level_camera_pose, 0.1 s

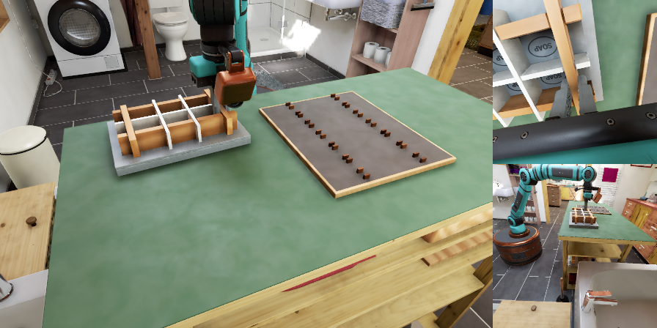R -55 332 617, 0 100 0, 91 0 41, 11. Base. Camera 1253, 0 62 79, 100 0 0
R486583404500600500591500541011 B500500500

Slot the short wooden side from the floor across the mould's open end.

R486583404500600500591500541027
